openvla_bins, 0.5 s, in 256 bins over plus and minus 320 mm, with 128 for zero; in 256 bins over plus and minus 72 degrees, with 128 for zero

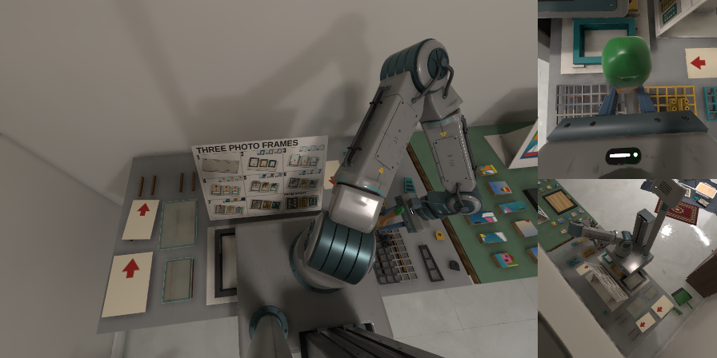R 374 140 728, -54 41 73, -15 -90 40, 35. Base. Head -6 62. Camera 796, 0 -47 -88

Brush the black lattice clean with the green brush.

136 151 105 128 128 128 57 128 128 128 128 128
